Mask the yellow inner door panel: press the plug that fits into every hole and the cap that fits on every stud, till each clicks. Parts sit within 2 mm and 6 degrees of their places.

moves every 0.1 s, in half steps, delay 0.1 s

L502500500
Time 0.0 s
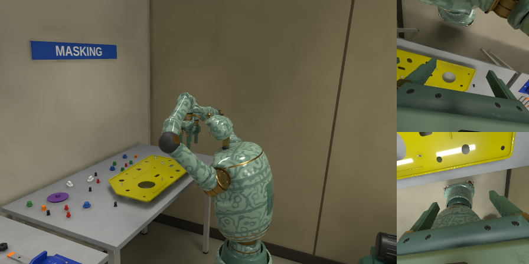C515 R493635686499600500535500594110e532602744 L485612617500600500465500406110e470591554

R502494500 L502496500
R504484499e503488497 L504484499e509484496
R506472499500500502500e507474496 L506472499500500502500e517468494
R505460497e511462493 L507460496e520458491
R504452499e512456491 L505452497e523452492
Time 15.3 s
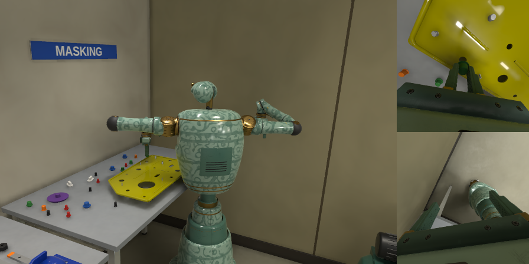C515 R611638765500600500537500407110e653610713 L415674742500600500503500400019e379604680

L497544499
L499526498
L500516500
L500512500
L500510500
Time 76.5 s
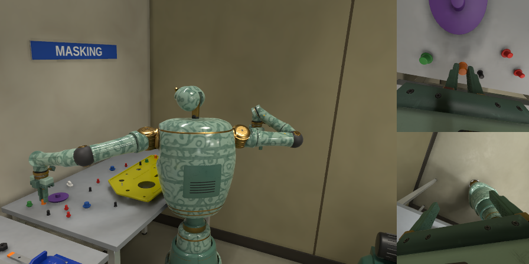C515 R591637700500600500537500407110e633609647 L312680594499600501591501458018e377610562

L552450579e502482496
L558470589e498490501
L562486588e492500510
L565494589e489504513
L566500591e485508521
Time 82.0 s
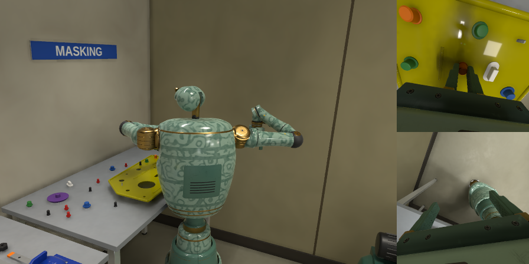C515 R591638700500600500537500407110e633610648 L442681734500600500591500459018e397610679

L498514501
hold
L498514501
hold
hold
L498506501500500500525
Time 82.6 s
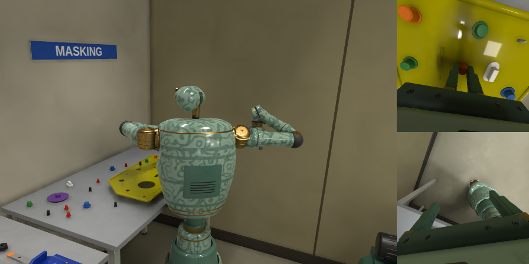C515 R591638699500600500537500407110e633610648 L442681734500600500591500459018e397610679

L498500501
hold
L499490498
L495476499
L482464501
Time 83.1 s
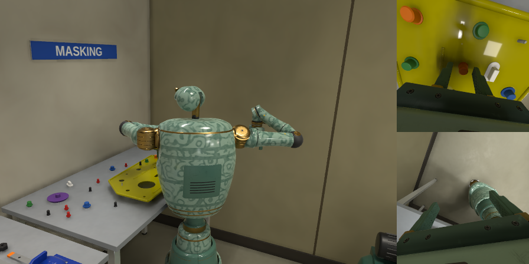C515 R591638700500600500537500407110e633610648 L442679734500600500591500459043e396609679

L449466505
L417474505
L401482506
L397490503
L398496501
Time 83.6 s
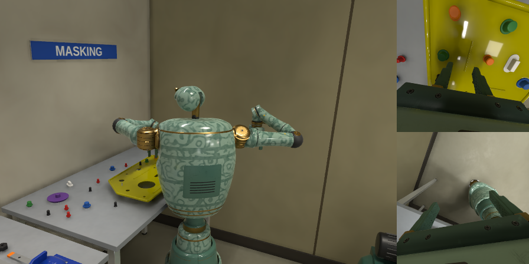C515 R591638700500600500537500407110e633610648 L420672736500600500591500459043e387605672

L398498498
L398500493
L397500492
L398500489
L398500486
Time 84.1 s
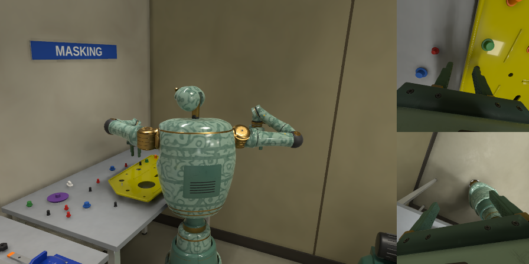C515 R591638700500600500537500407110e633610648 L392672734501600500591499459043e378604663

L401504482
L400510481501500502500
L403518479
L409526477
L430530481
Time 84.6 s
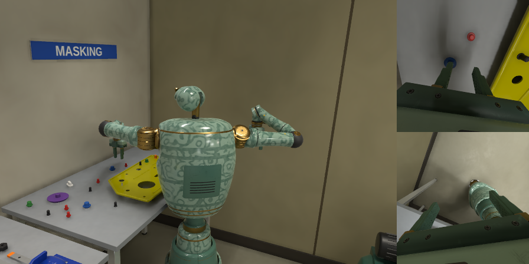C515 R591638700500600500537500407110e633610648 L365676728500600500591500458043e373607658

L455526487
L478514495
L493504497
hold
hold
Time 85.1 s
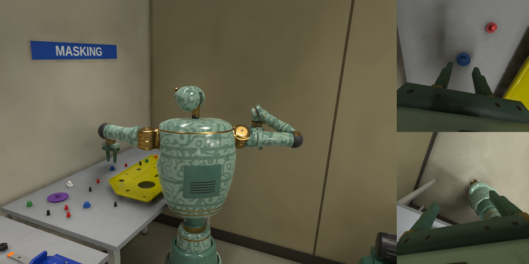C515 R591638700500600500537500407110e633610648 L358680727500600500591500458043e373609657

L501514502
L503528501
L502534499
L500532500
L501528497
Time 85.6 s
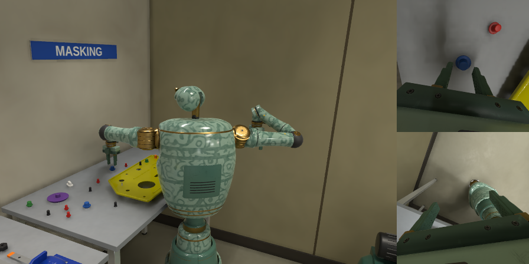C515 R591638700500600500537500407110e633610648 L359687727500600500591500458043e375613658

L502522499
L500516500
L500510500
hold
hold
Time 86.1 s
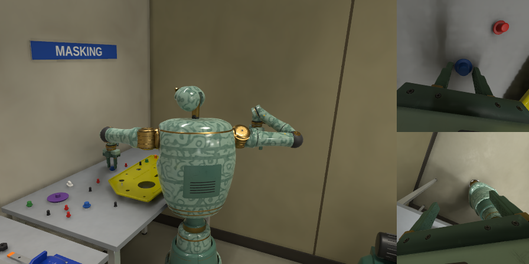C515 R591638700500600500537500407110e633610648 L359691727500600500591500458043e375615659

L499500498500500500460
L500500500500500500460
L500500500500500500460
L500498500500500500490
L499496498500500500490
L500480500500500500490
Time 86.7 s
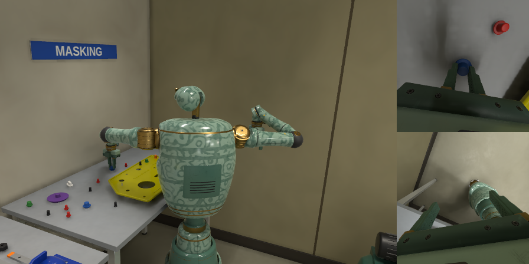C515 R591638700500600500537500407110e633610648 L359691727500600500591500458023e375615659

L503462498
L520442490
L538432482
L560446471
L578466463
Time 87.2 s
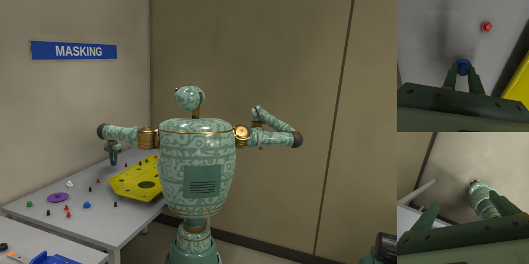C515 R591638700500600500537500407110e633610648 L364678724499600501591501458023e370607652

L586482460
L587490459
L589492458
L589490458
L587488459
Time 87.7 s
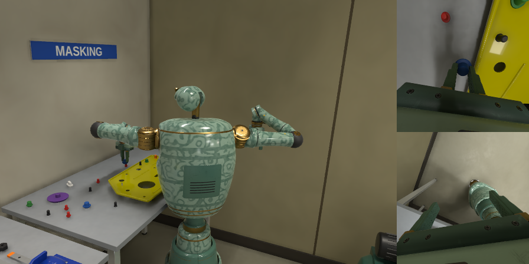C515 R591638700500600500537500407110e633610648 L388674714499600500591501458023e366604645

L584488461
L568492469
L548494478e503492505
L525496487
hold
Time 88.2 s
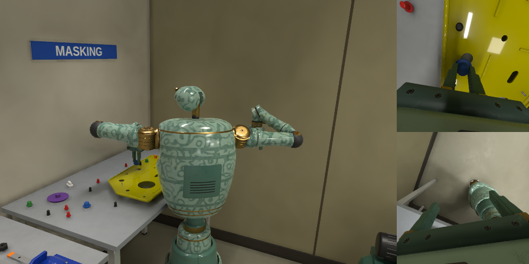C515 R591637700500600500537500407110e633610647 L406672706500600500591500458023e367603645

hold
L500500500
L500502500
L502514503
L504526507
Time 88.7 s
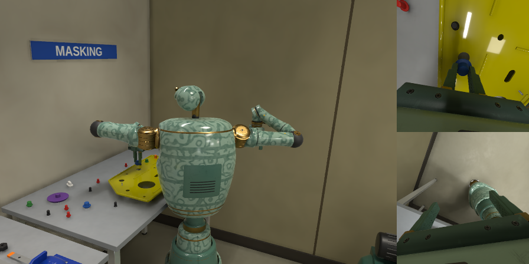C515 R591638700500600500537500407110e633610647 L406673705500600500591500459023e367604646

L503532505
L504532502
L503526501
L500522500
L499518498
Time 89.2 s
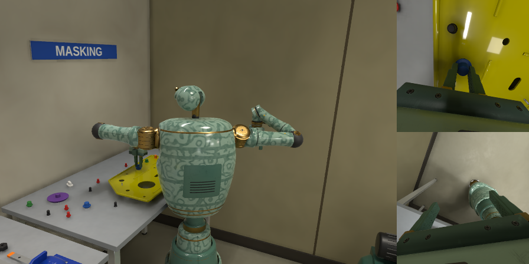C515 R591638700500600500537500407110e633610647 L407681707500600500591500458023e368607648

L499514498
L500510500
L500514500
hold
hold
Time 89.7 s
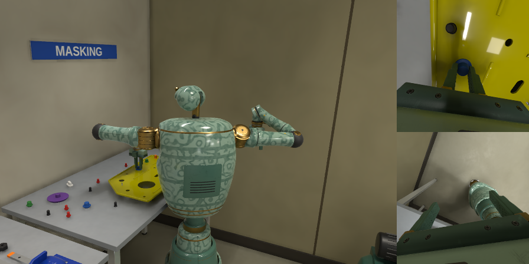C515 R591638699500600500537500407110e633610647 L407683707500600500591500459023e368608648

L497506499501500502513
L497500499
hold
L502492499500500500500
L501476497
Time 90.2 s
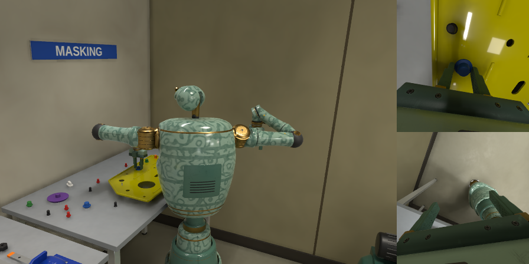C515 R591638700500600500537500407110e633610647 L407683707500600500591500459036e368608648

L493458497500498500500
L463456485500488500500
L432462468500476500497
L416474457500470500500
L410486456500470500500
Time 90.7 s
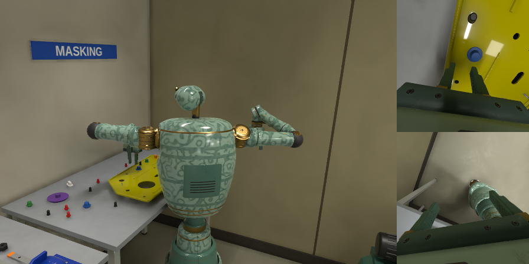C515 R591637700500600500537500407110e633610647 L394673700500600501596500473033e363604636

L412494457498470501500
L412498457498470501500
L409498457498470501500
L408498455499470503500
L409500457499470503500
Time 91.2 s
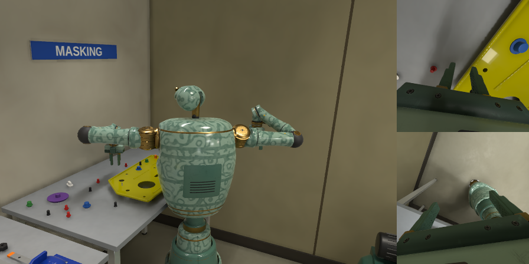C515 R591637700500600500537500407110e633610647 L369672688500600500600500502033e359605617

L409500457500470500500
L410500456500470500500
L410500456498470501500
L409500457499470503500
L409500457499470503500
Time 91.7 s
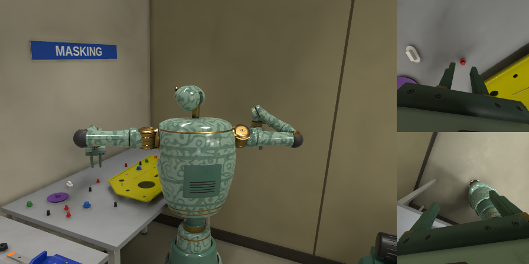C515 R591638700500600500537500407110e633610647 L344672676500600500595500531033e360606606

L410504456500470500500
L410510456500470500500
L413518459499470503500
L417526463499470503500
L436530471499470503500
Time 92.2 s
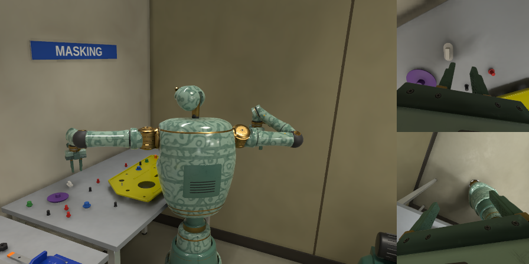C515 R591637700500600500537500407110e633610647 L320676664501600500582499557033e360606605

L458528481501472502500
L480516491501482502500
hold
L500500500
hold
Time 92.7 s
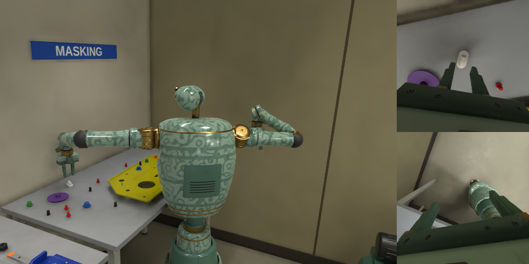C515 R591638700500600500537500407110e633610647 L314680661500600500573500568033e359607607

L500502500
L502516499500502500500
L502530499499504498500
L501536497500504500500
L501534497500504500500
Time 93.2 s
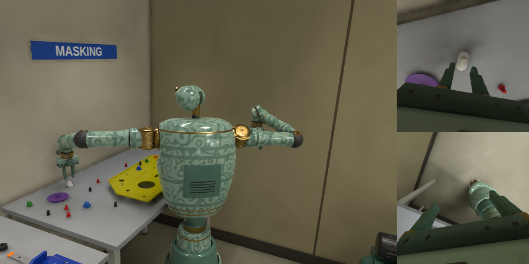C515 R591638700500600500537500407110e633610647 L314686661500600500575500566033e359608609

L502530499
L502524499
L500516500
L500510500
hold
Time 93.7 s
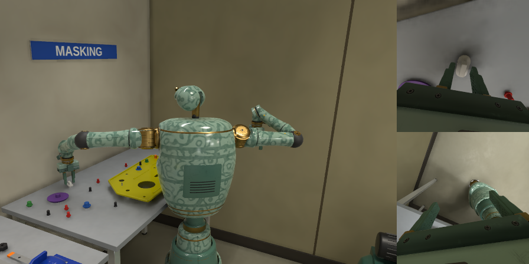C515 R591638700500600500537500407110e633610647 L314692661500600500576500565033e359609611

hold
L500500500500500500467
hold
hold
hold
